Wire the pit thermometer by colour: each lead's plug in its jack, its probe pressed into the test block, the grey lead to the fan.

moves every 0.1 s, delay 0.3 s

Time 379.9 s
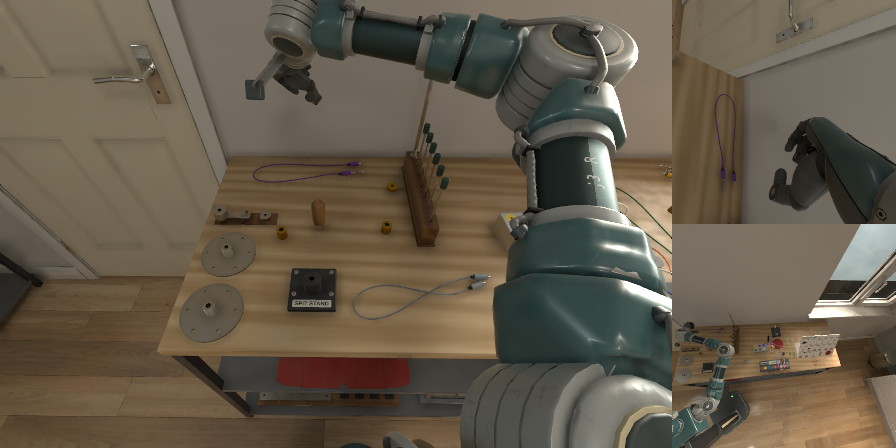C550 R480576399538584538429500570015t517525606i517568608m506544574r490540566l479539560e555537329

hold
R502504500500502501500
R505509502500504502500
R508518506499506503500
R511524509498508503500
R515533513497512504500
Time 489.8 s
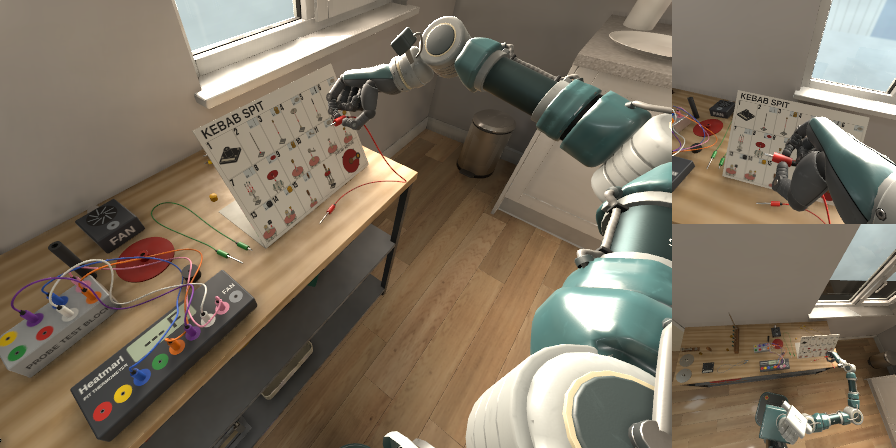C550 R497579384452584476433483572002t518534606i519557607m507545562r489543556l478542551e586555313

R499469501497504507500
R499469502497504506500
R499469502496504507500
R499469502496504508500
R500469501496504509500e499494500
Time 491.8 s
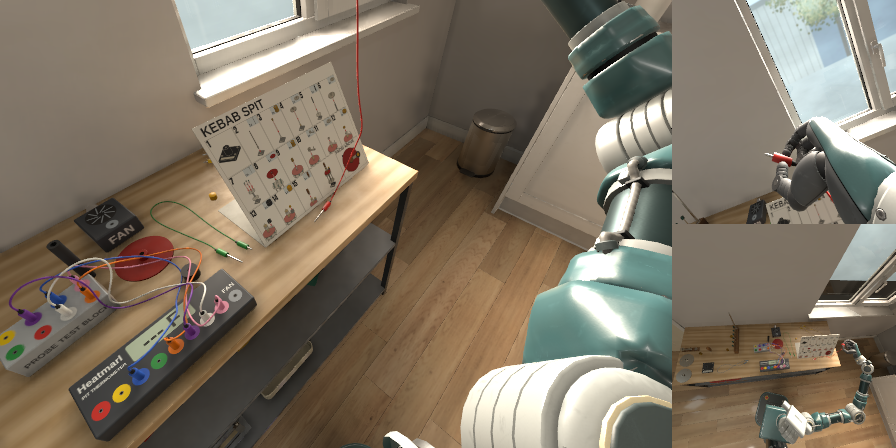C550 R494509389407529478469470590002t518534606i519557607m507545562r489543556l478542551e582546315

R484448489502498515500
R480451487502498513500
R476455484503498511500t499506497i501493497
R472458481503497509500t500507496i502492496
R468463478503497507500t500509495i502490495
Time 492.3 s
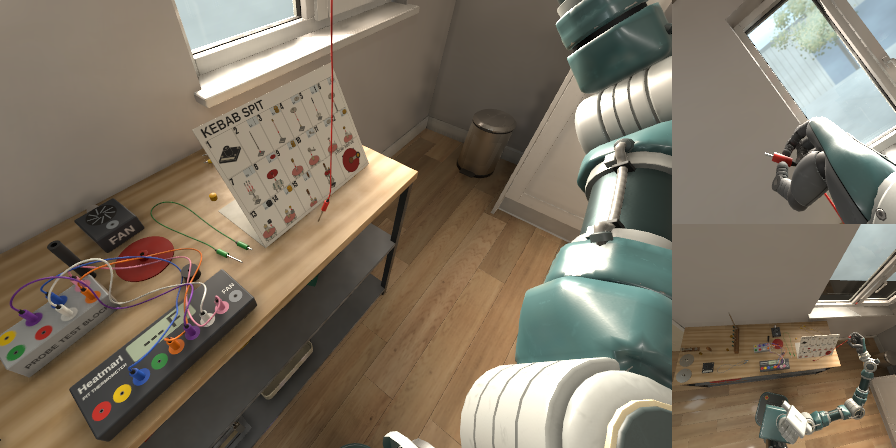C550 R488484386403505476476463590002t518534606i519557607m507545562r489543556l478542551e577543319

R464467476503496505500t501510494i502489494
R460472473504496503500t501512493i502488493
R458475471504497502500t501511494i502489494
R456479469504497501500t500506497i501493497
R455482469504497500500t500504498i501495498
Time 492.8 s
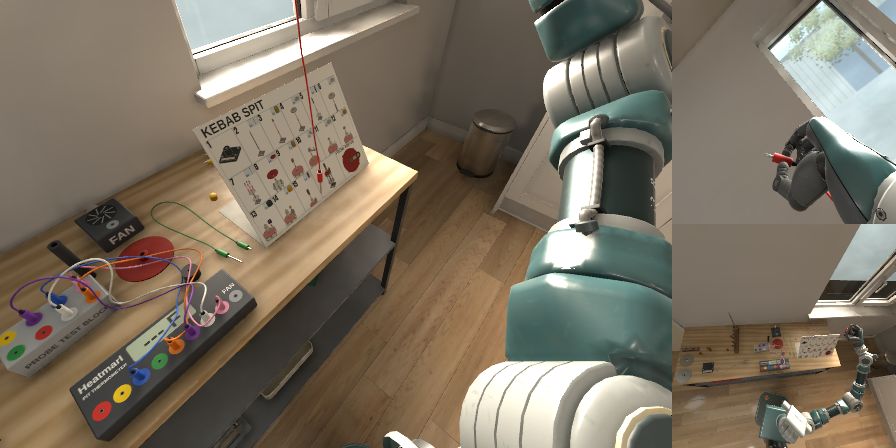C550 R472465376405494470476455586001t518535606i519556607m507545562r489543556l478542551e566537324

R454486470503498499500e479481501
R455489471503499499500i501495497e482479498
R459493472503500499500
R462495474
R466496477502500499500
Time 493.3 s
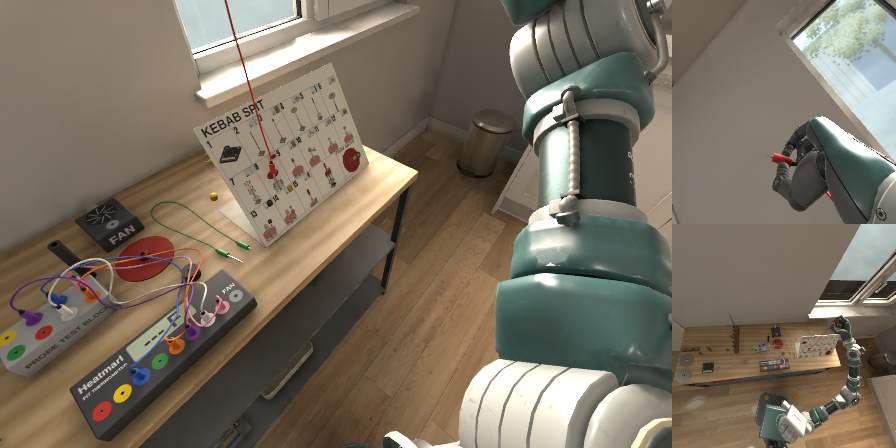C550 R450456362406496466472450582001t518534606i519557608m507545562r489543556l478542551e555528326

R468497478
R473497481501500499500
R477497483501500499500
R482497486
R484498489501500499500
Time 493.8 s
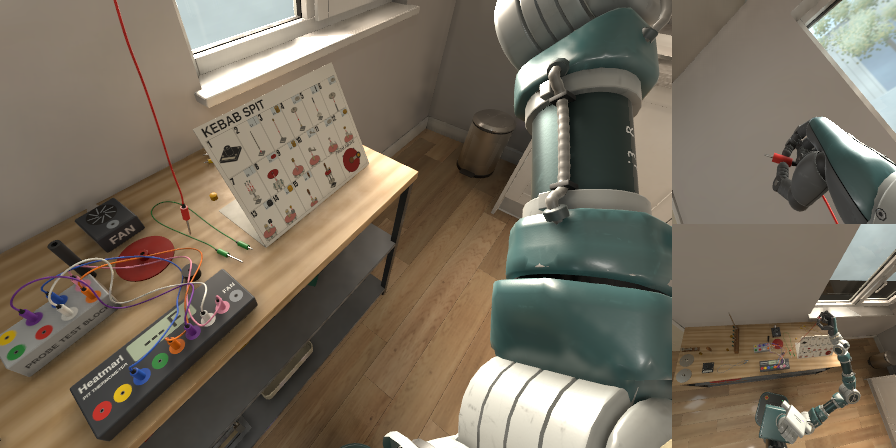C550 R432454351406499465471448580001t518534606i519557607m507545562r489543556l478542551e547519325

R489499491
R492499493
hold
hold
hold
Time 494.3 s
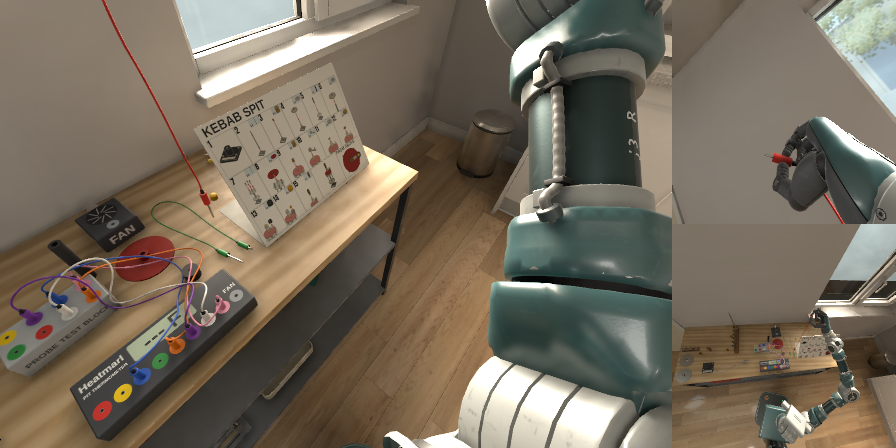C550 R424453346406500465470447579001t518534606i519557607m507545562r489543556l478542551e542513323

hold
hold
R499500497
R499500496
hold
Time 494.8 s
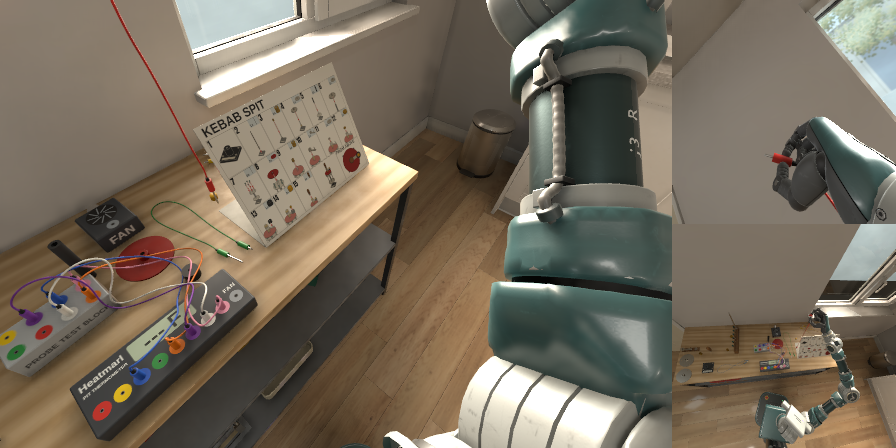C550 R424453346406500465470447579001t518534606i519557607m507545562r489543556l478542551e542512323

hold
hold
hold
hold
hold
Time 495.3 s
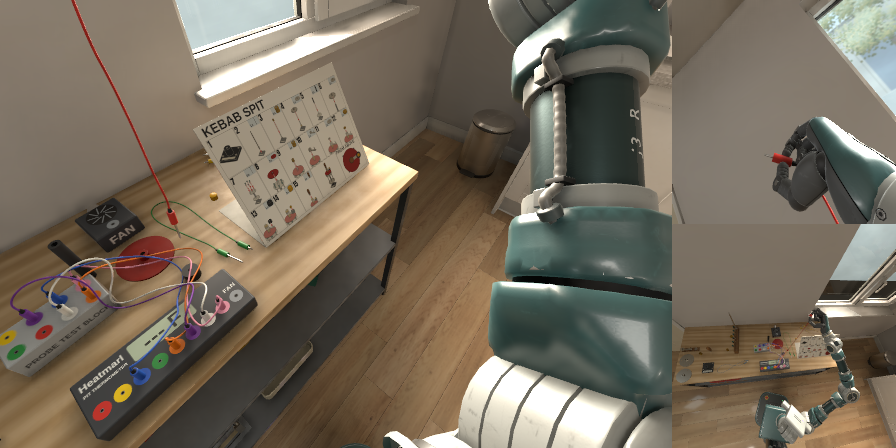C550 R424454346406500465470447579001t518534606i519557607m507545562r489543556l478542551e542512323

hold
hold
hold
hold
hold
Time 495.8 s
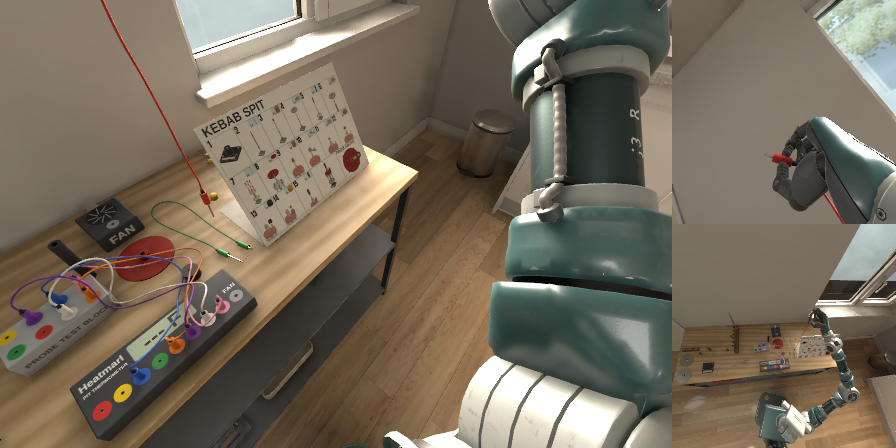C550 R424454346406500465470447579001t518534606i519557607m507545562r489543556l478542551e542512323

hold
hold
hold
hold
hold
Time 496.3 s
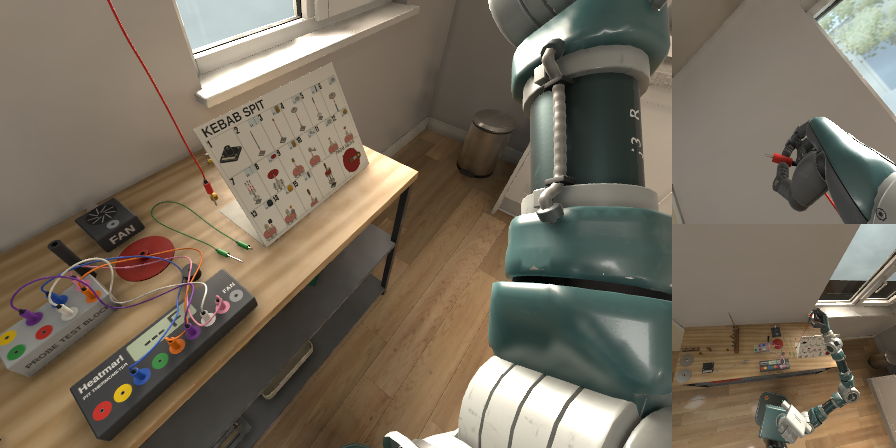C550 R424454346406500465470447579001t518534606i519557607m507545562r489543556l478542551e542512323

hold
hold
hold
hold
hold
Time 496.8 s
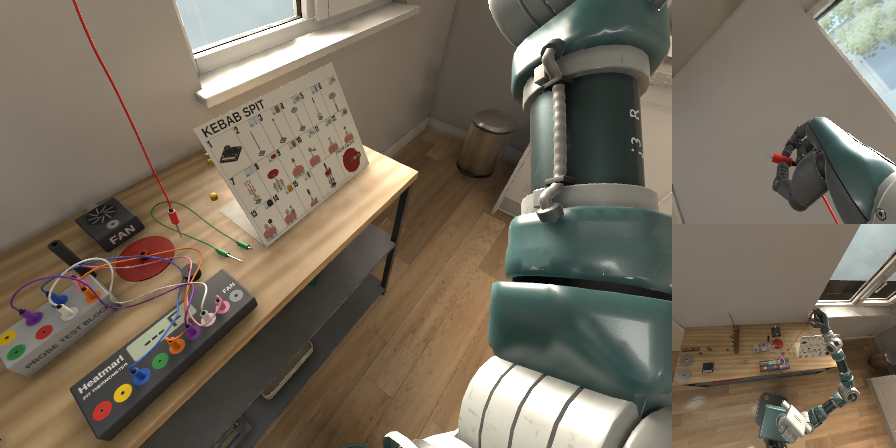C550 R424454346406500465470447579001t518534606i519557607m507545562r489543556l478542551e542512323

B499503501
B497510502
B494520504
B491530506
B489539509
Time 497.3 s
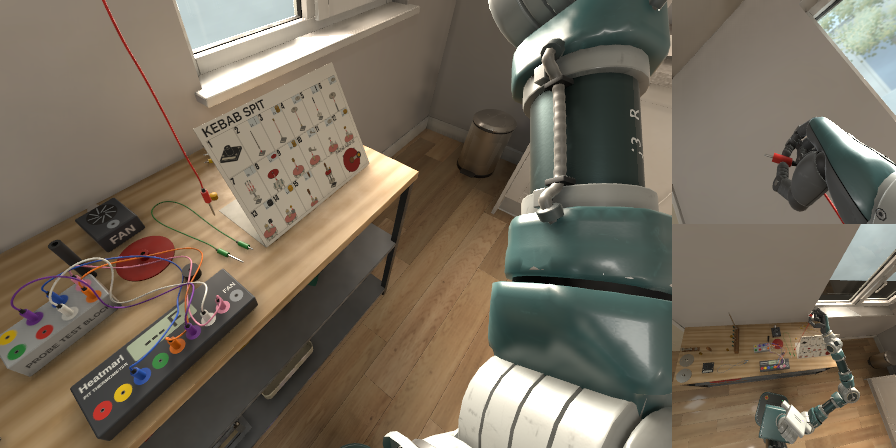C550 R424454346406500465470447579001t518534606i519557607m507545562r489543556l478542551e542512322

B487546510
B484553511
B482559512
B481564514
B480568515
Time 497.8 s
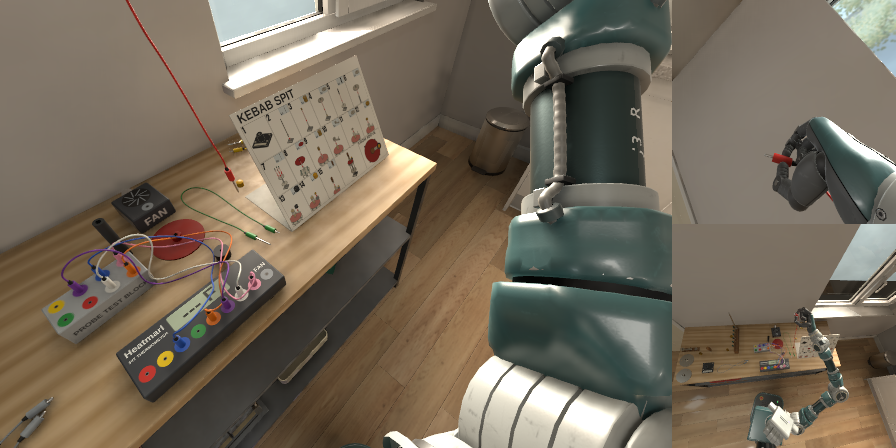C550 R423454345406501465470447579001t518534606i519557607m507545562r489543556l478542551e542512322

B479570516
B478572516
B478572516
B478572515
B479569515
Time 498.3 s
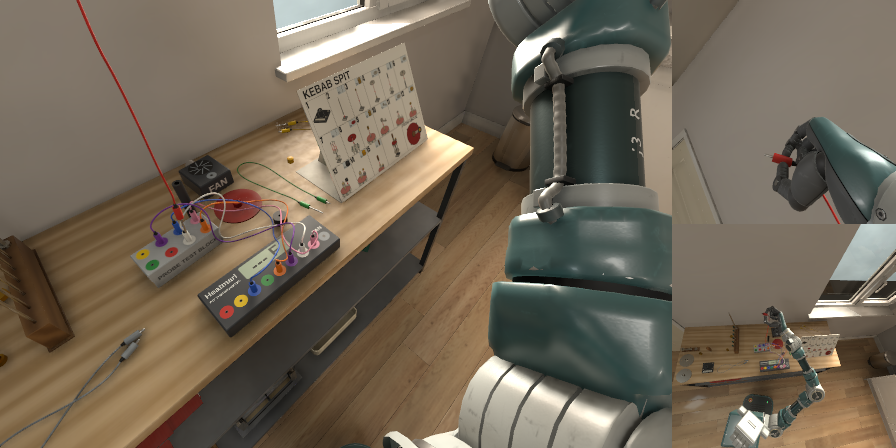C550 R424454346406501465470447579001t518534606i519557607m507545562r489543556l478542551e545512325

B480566514
B482561513
B484556512
B486549511
B487542509
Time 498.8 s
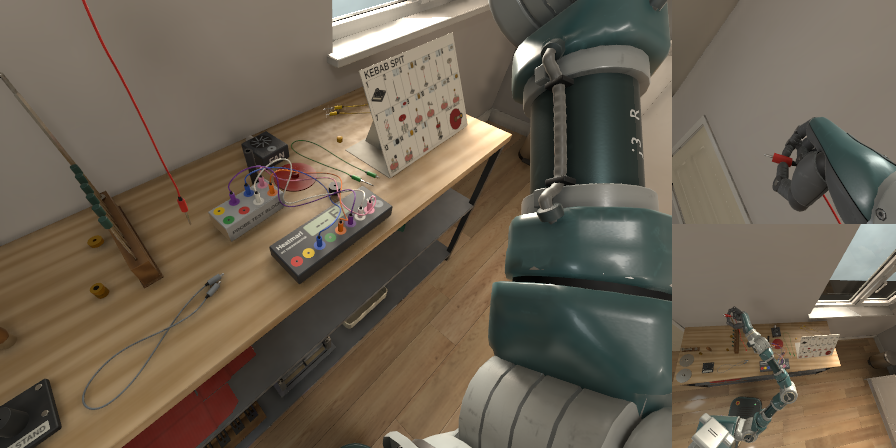C550 R424454346406501465470447579001t518534606i519557607m507545562r489543556l478542551e546512325

B490534507
B492525505
B496516504
hold
hold
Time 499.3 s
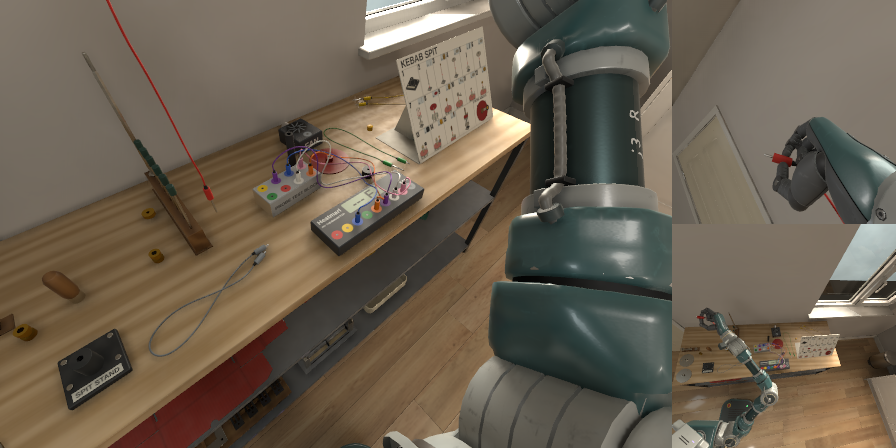C550 R424454346406500465470447579001t518534606i519557607m507545562r489543556l478542551e544513324

hold
hold
R498499495501500500500
hold
hold
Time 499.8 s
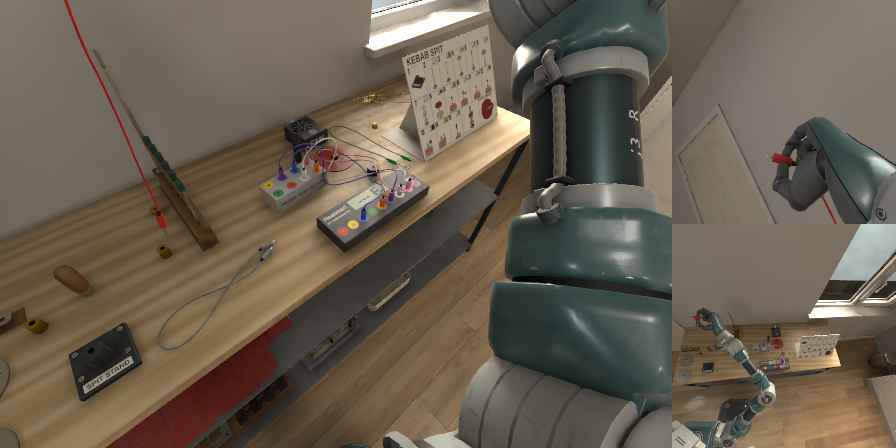C550 R424454346406500465470447580001t518534606i519557607m507545562r489543556l478542551e542512322

hold
hold
hold
R499500497
hold
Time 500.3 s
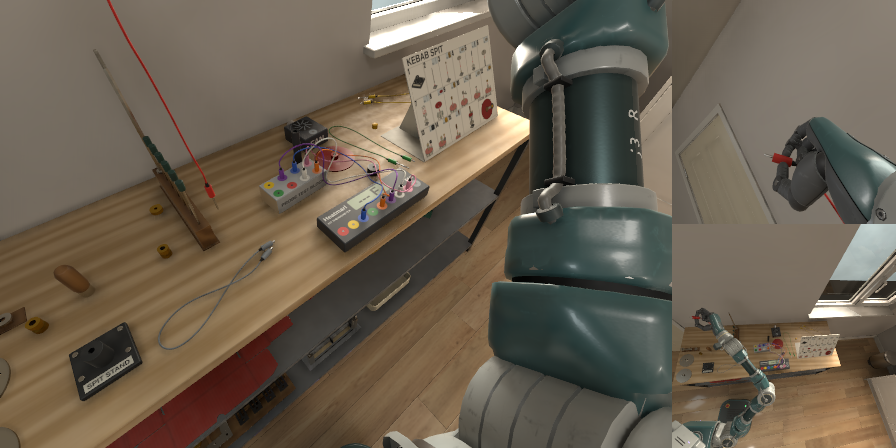C550 R424454346406501465470446579001t518534606i519557607m507545562r489543556l478542551e542512323

hold
hold
hold
hold
hold
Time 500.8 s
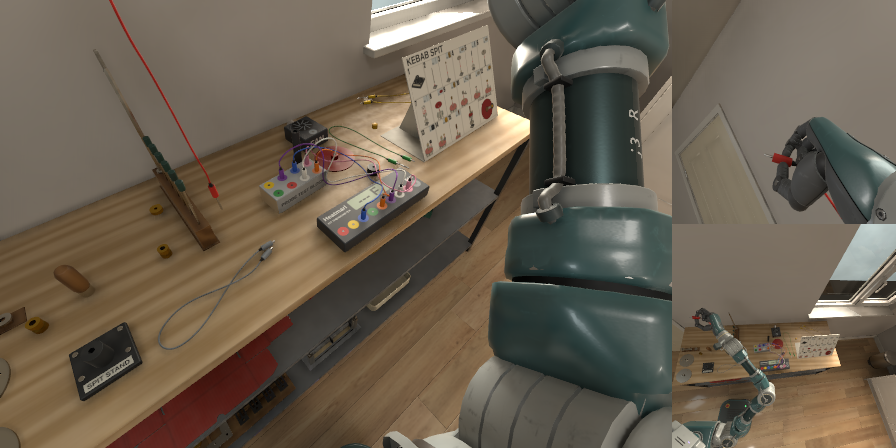C550 R424454346406501465470447579001t518534606i519557607m507545562r489543556l478542551e542512323

hold
hold
hold
hold
hold
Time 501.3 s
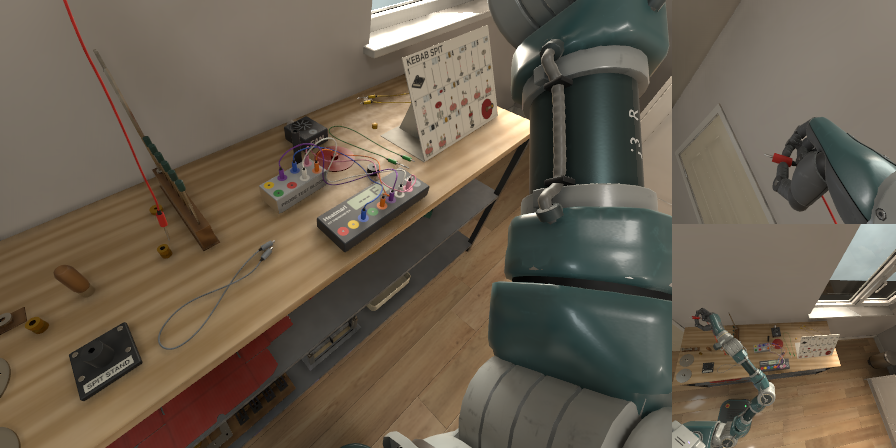C550 R424454346406500465470447579001t518534606i519557607m507545562r489543556l478542551e542512323

hold
hold
hold
hold
hold
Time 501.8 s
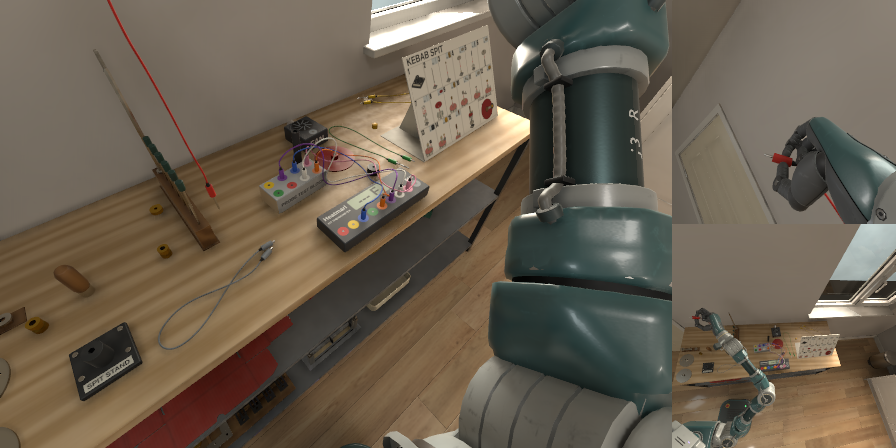C550 R424454346406500465470447579001t518534606i519557607m507545562r489543556l478542551e542512323

hold
hold
hold
hold
hold
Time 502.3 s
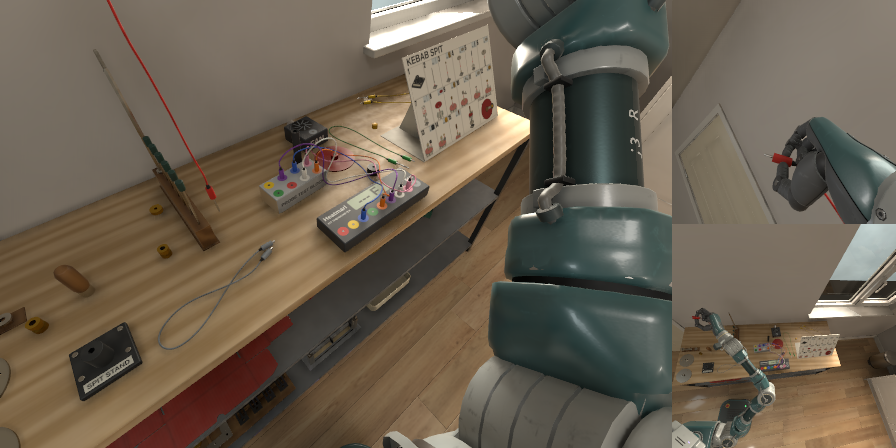C550 R424454346406500465470447579001t518534606i519557607m507545562r489543556l478542551e542512323

hold
hold
hold
hold
hold
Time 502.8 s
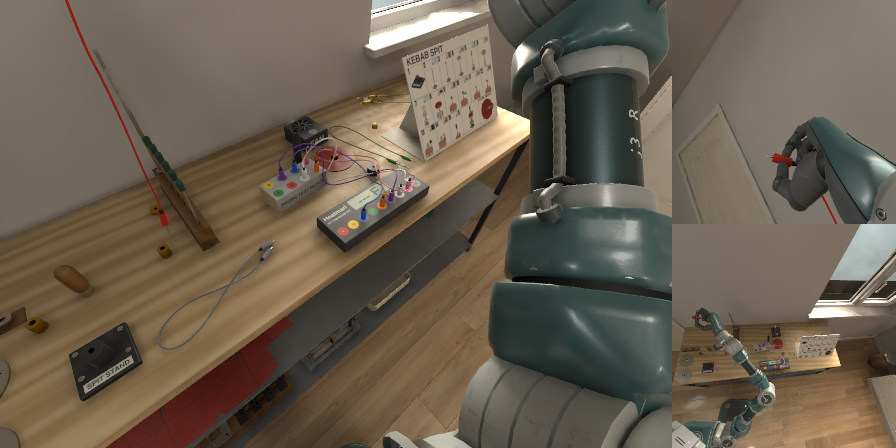C550 R424454346406500465470447579001t518534606i519557607m507545562r489543556l478542551e542512323

hold
hold
hold
hold
hold
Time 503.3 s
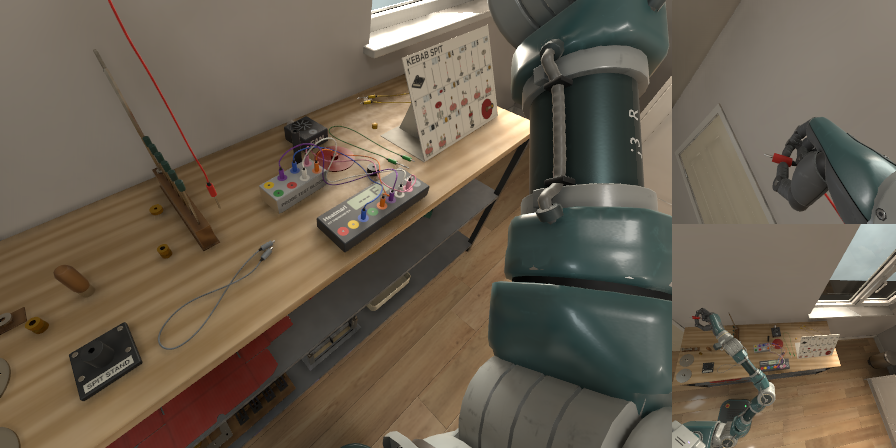C550 R424454346406500465470447579001t518534606i519557607m507545562r489543556l478542551e542512323

hold
hold
hold
hold
hold
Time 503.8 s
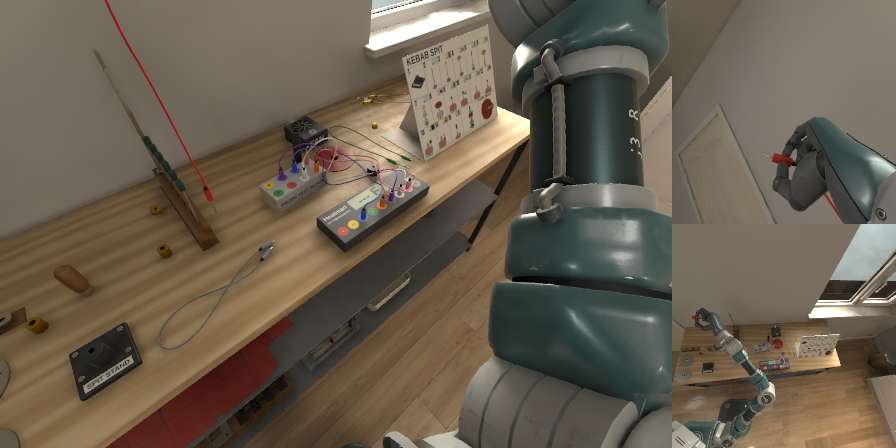C550 R424454346406500465470447579001t518534606i519557607m507545562r489543556l478542551e542512323

hold
hold
hold
hold
hold
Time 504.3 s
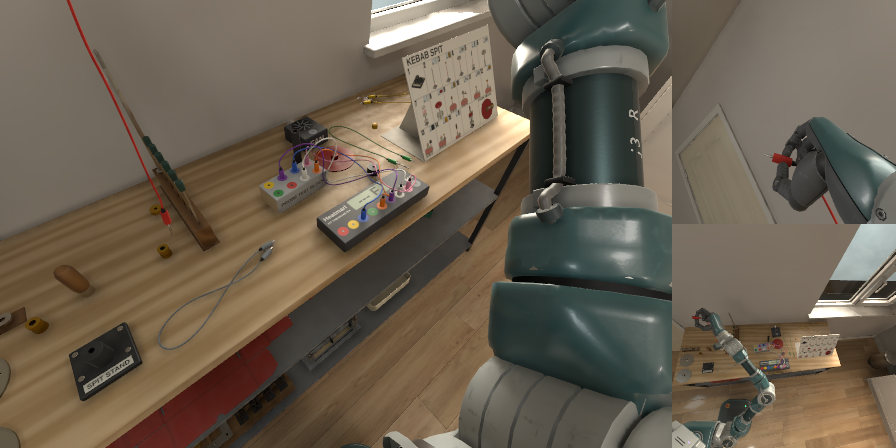C550 R424454346406500465470447579001t518534606i519557607m507545562r489543556l478542551e542512323

hold
hold
R499509497
R499520497
R500534498
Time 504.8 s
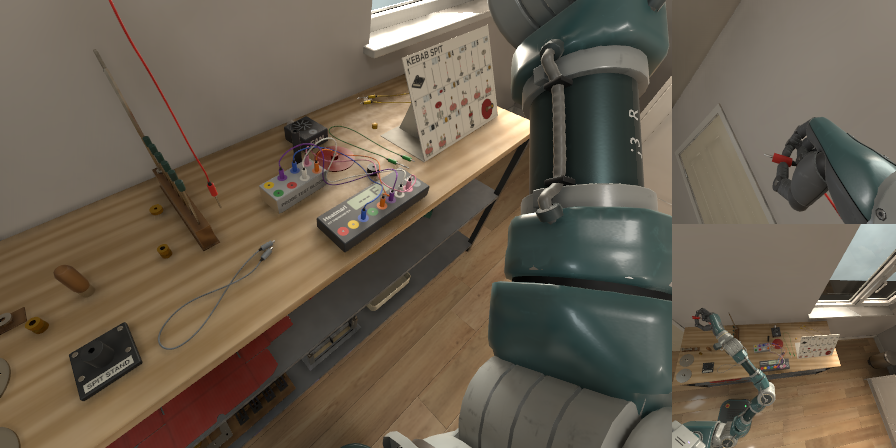C550 R424454346406500465470447579001t518534606i519557607m507545562r489543556l478542551e542512323

R500544498
R499552498
R499553497
R499548496
R499540496
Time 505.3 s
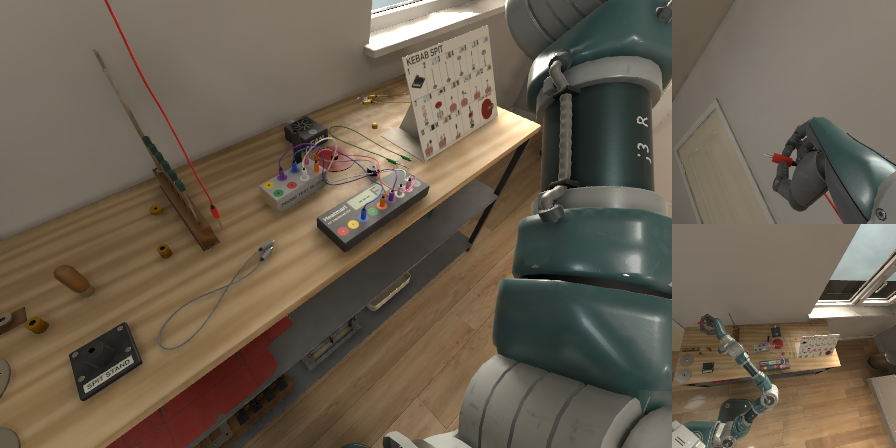C550 R424468346406500465471447579001t518534606i519557607m507545562r489543556l478542551e548515323

R498528496t501505497i501494497
R499518497t501504497i501495497
R502508499500500499500
R507503504501501497500t501504498
R514500509501501496500
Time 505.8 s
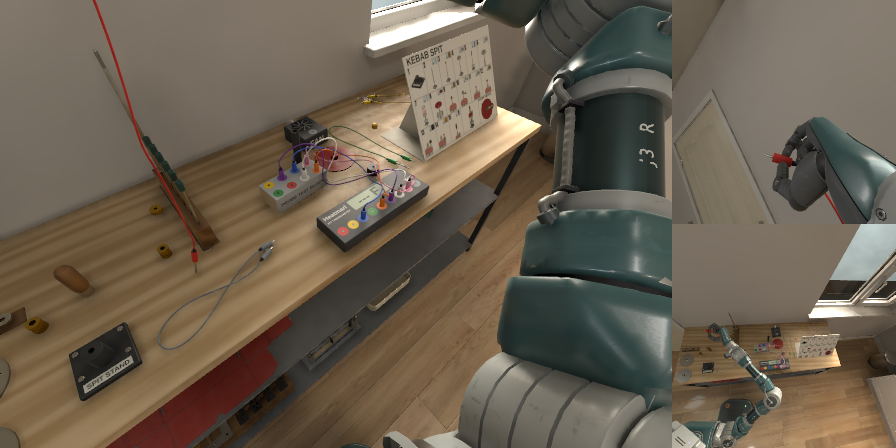C550 R424489346406500465471446579001t518534606i519557607m507545562r489543556l478542551e553518323

R521501514501502494500
R528504522501503492500e515540509
R534505526501504490500e514539507
R538507528502504489500t500505497i501494497e515532503
R540509530502504489500t500504498i501495498e516523499
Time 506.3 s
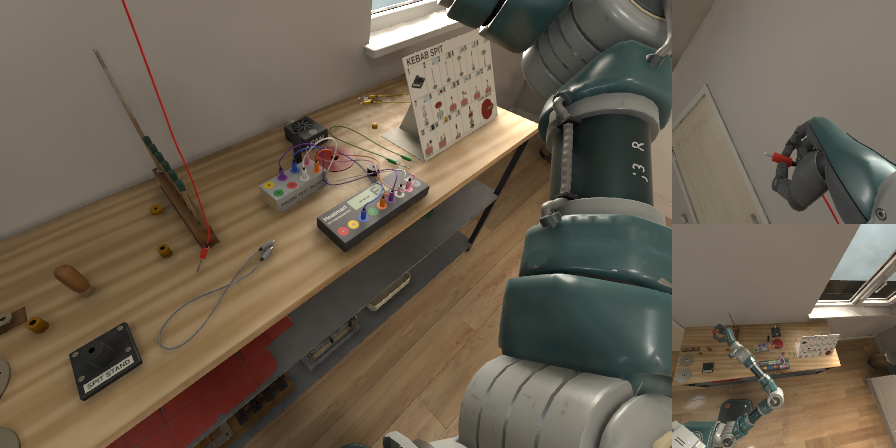C550 R430491351406507467469448579002t519534606i519557607m507545562r489543556l478542551e557526325

R539510529502504490500
R536512528502503490500
R530511523502503492500t500506498i501493497
R523510518501502493500
R515507511501501495500
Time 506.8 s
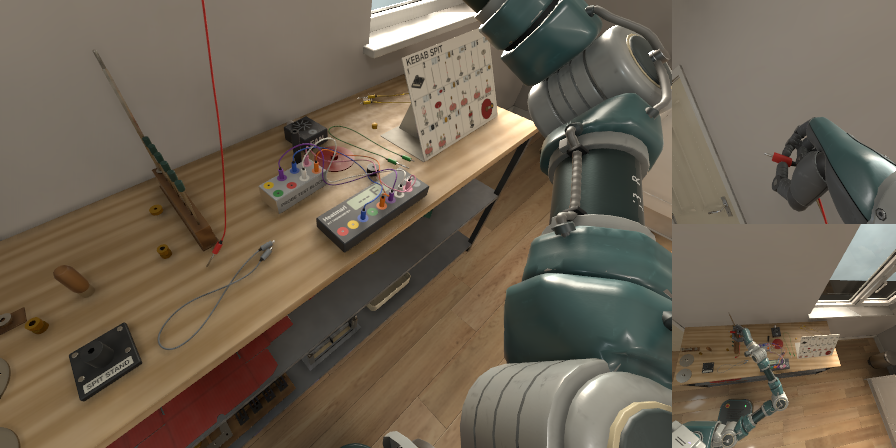C550 R450496367406524475466452581002t519534606i519557607m507545562r489543556l478542551e565539325

R509503507501501497500
R504501502
hold
hold
hold
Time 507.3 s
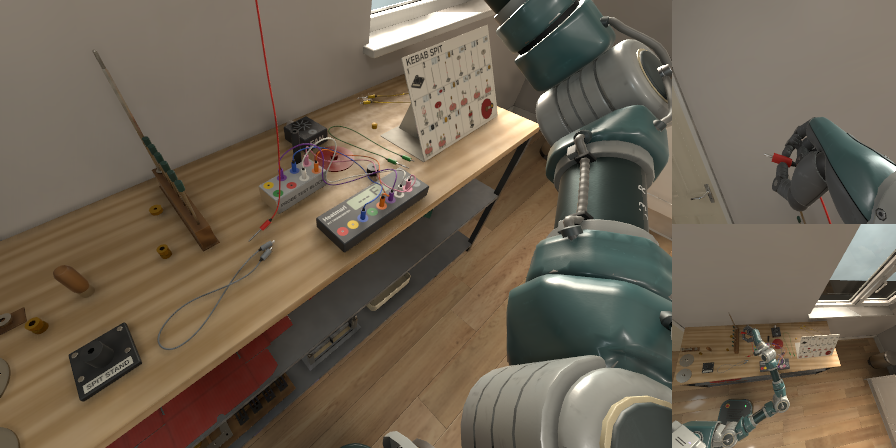C550 R459500375408533478464453581002t518534606i519556608m507545562r489543556l478542551e568542324

hold
hold
hold
R499499499
hold
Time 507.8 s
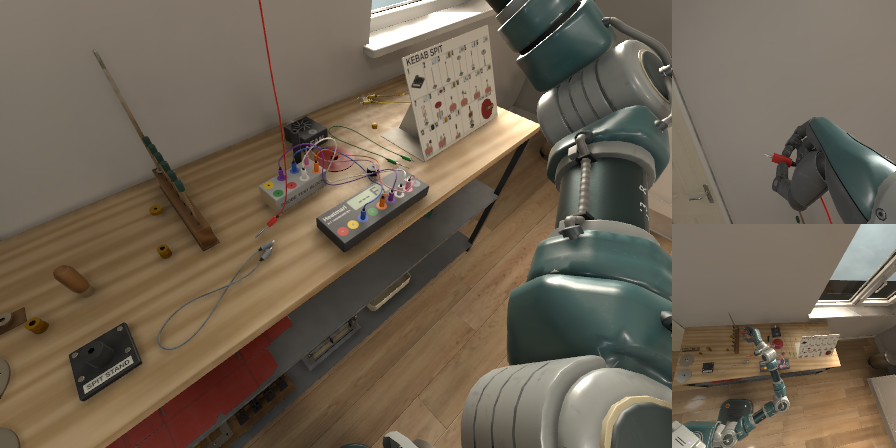C550 R460500375408533478464453581002t518534606i519556608m507545562r489543556l478542551e568542324

hold
hold
hold
R491492492
R481484485
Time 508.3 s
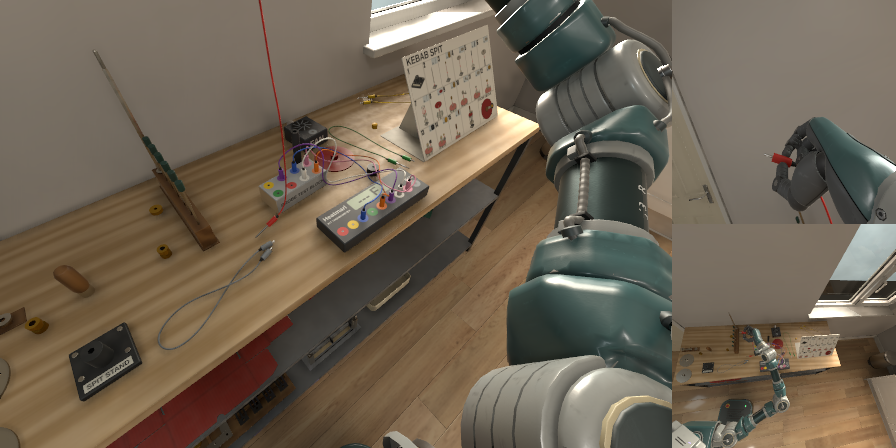C550 R460500376408533478464453581002t518534606i519556608m507545562r489543556l478542551e568542324

R471477477e487480502
R468476473
R468476471
R471479473
R478483480
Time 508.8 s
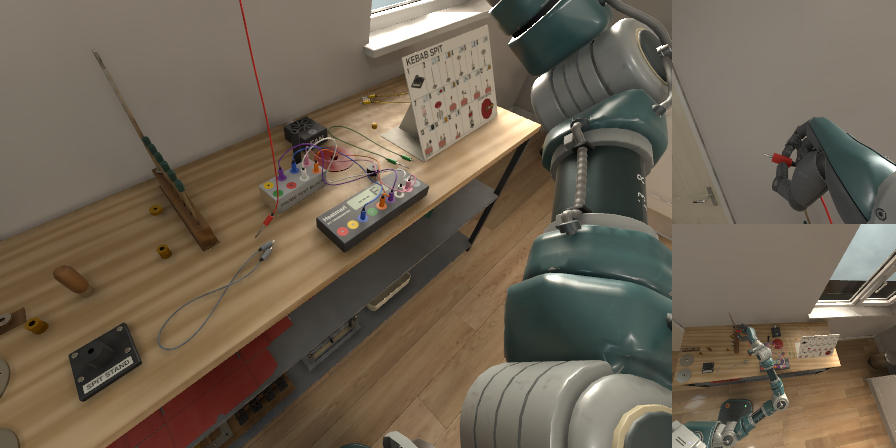C550 R452494370408533478464454581002t518534606i519556608m507545562r489543556l478542551e565538325

R484487485
R487492487
R487495487e495491498
R487498486
R487498486
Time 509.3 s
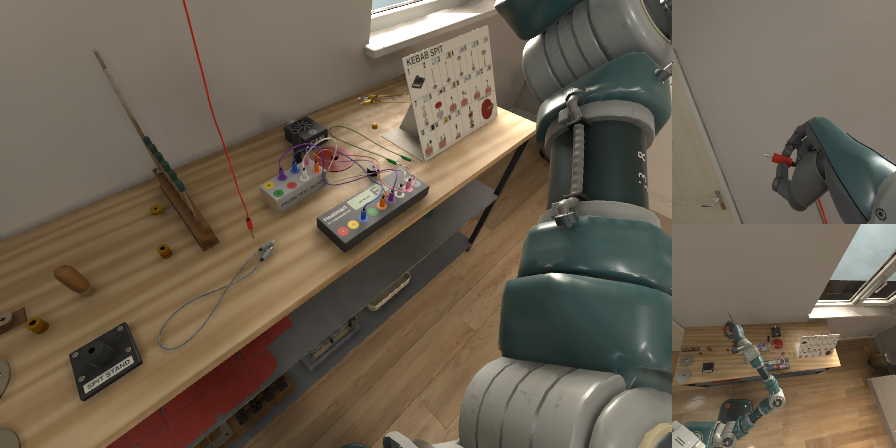C550 R440486360408533478464453581002t518534606i519556608m507545562r489543556l478542551e558528325

R487499486
R486500486
R486500486
R487499486
R487499486500500500500
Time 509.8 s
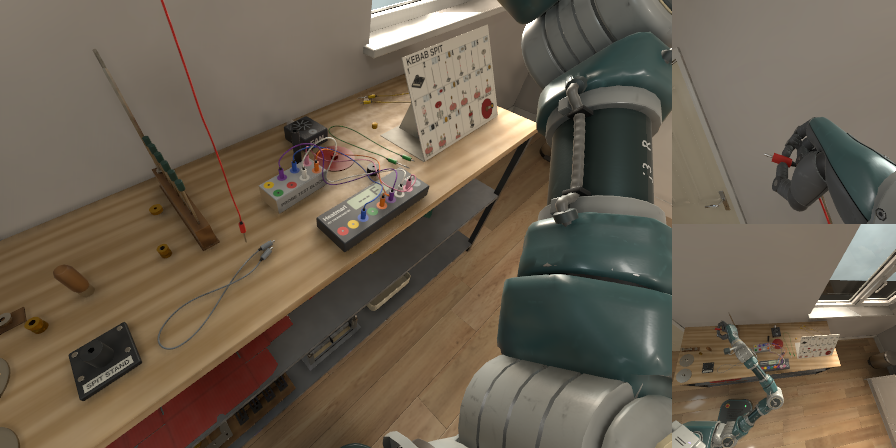C550 R434485355408533478464453581002t518534606i519556608m507545562r489543556l478542551e556524325

R487499486
R486500486e494491498
R487500486e495490497
R487499485
R487499486
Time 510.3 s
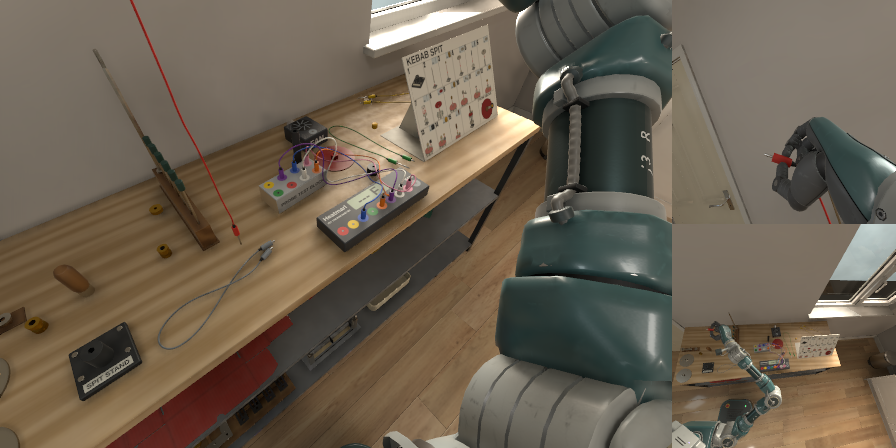C550 R427485349408533478464454581002t518534606i519556608m507545562r489543556l478542551e552520324

R486499487
R487500487
R492503491
R497506495
R503510501
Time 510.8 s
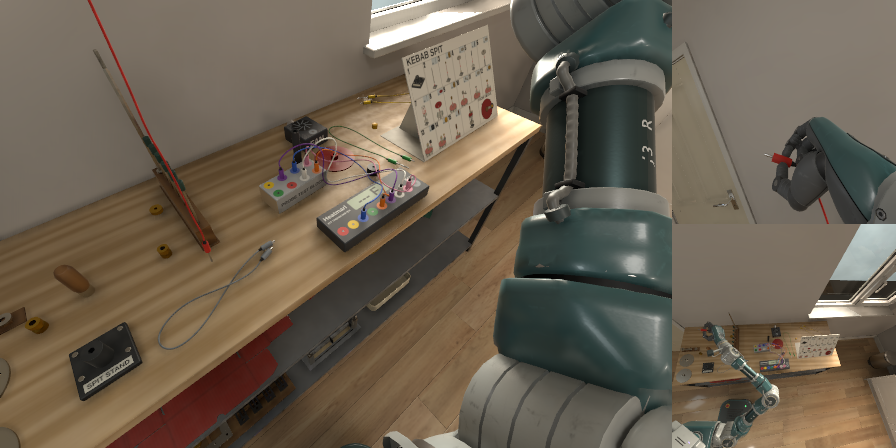C550 R421485343408533478464454581002t518534606i519556608m507545562r489543556l478542551e549516323

R508513505
R516516512
R522518517e521517502
R527526521e525521501
R529532522e527525501
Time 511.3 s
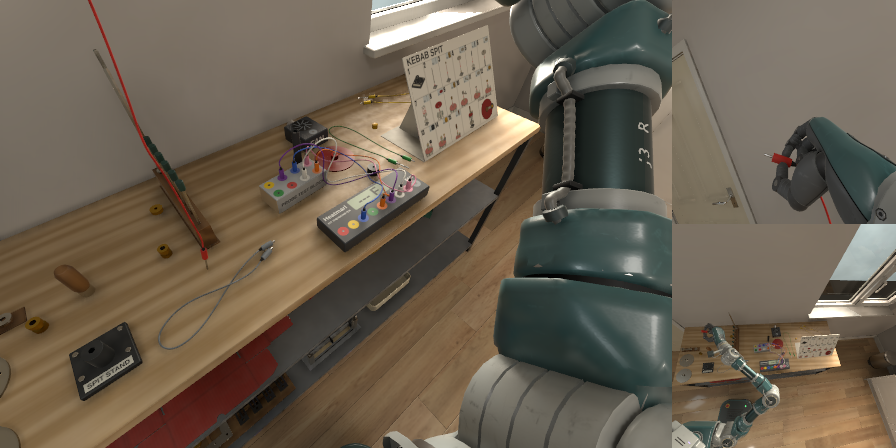C550 R422489344408533478464454581002t518534606i519556608m507545562r489543556l478542551e550517324

R524534518
R518528513t500507496
R513526509
R512524509
R510522507
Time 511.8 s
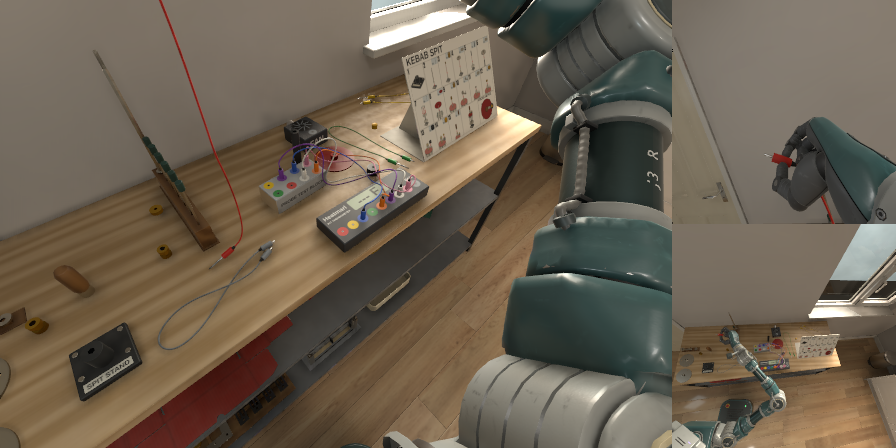C550 R434503354408533478464454581002t518534606i519556608m507545562r489543556l478542551e561528324

R508516504
R504509501
hold
hold
hold
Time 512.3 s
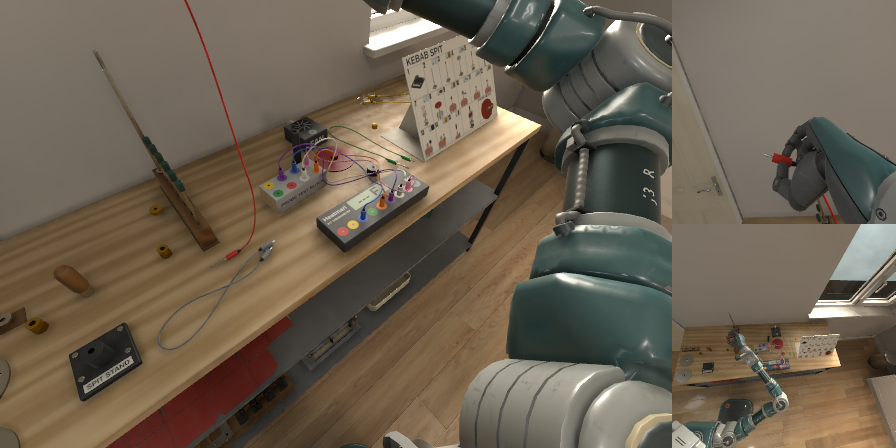C550 R440514359408533478464454581001t518534606i519556608m507545562r489543556l478542551e567536324

hold
hold
hold
hold
hold
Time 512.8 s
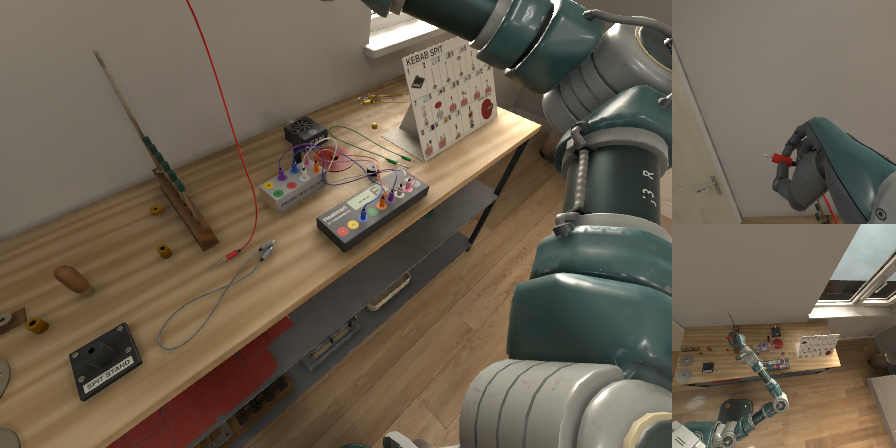C550 R440514359408533478464454581001t518534606i519556608m507545562r489543556l478542551e567537324

hold
R501502499500500499500
R504504502501501497500
R508508506501502495500
R511511508502502494500
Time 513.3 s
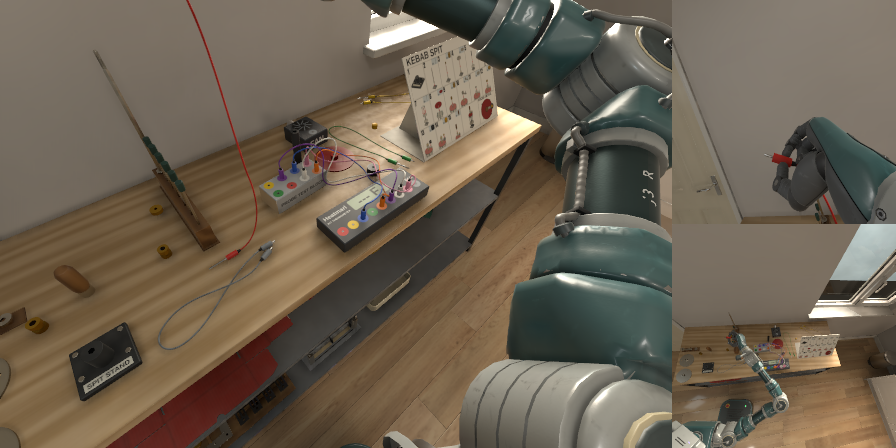C550 R440514359408533478464454581001t518534606i519556608m507545562r489543556l478542551e567537324

R515517511502502491500
R519521515502503489500
R523526519503504486500e511502494
R525529521504504484500e511502494
R523525519504504485500
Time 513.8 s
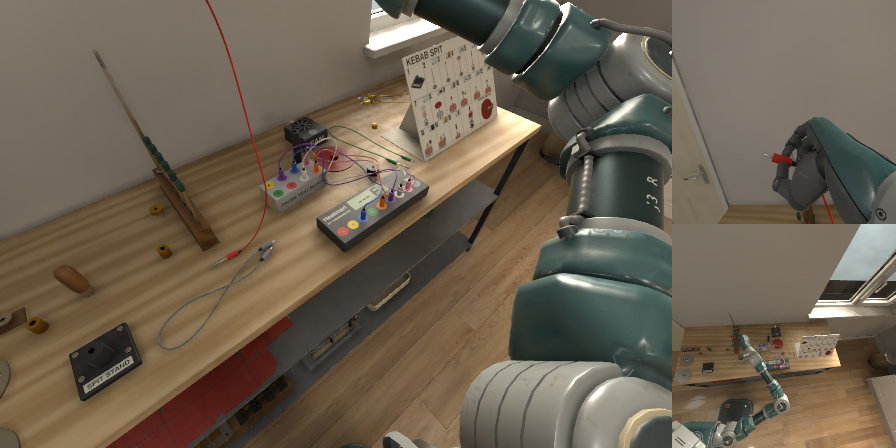C550 R446521364412543481461456581001t518534606i519556608m507545562r489543556l478542551e570539323

R519522515503503488500t501507496i501492496
R516519513503503489500
R515519513503503489500t501507497i501493497
R515519512503502489500
R515519512503502489500
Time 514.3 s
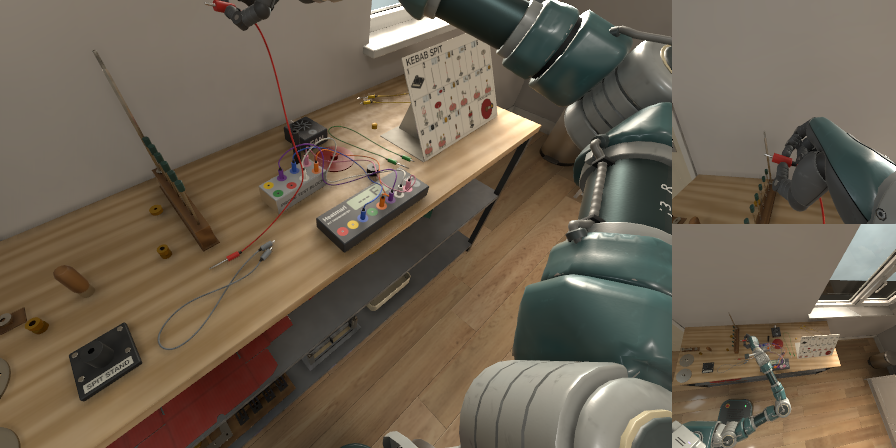C550 R458534374423563489457461581001t518534606i519556608m507545562r489543556l478542551e574540321

R516519512503502489500
R515519512504503489500
R515520512504502488500
R515520511504502488500
R515520511504502488500
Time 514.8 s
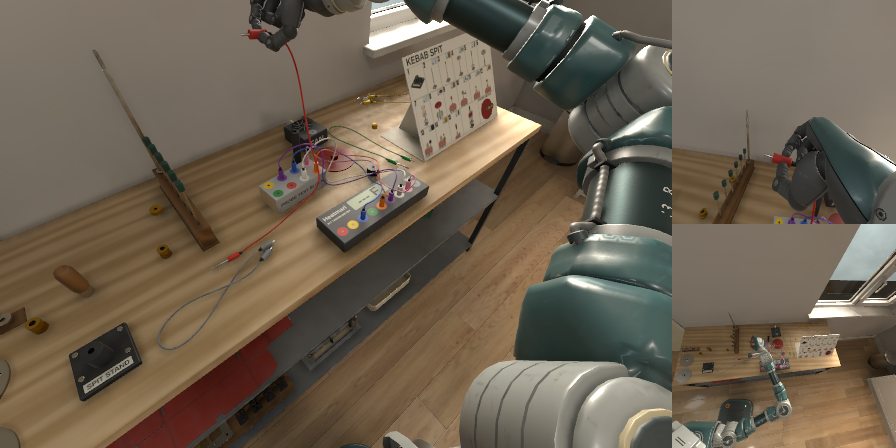C550 R466544382436577496453466581001t518534606i518556608m507545562r489543556l478542551e575541320

R515520511504502488500e501499499
R515520511504502487500e500497499
R515520510505502487500
R515520510505502487500
R516522511505501486500
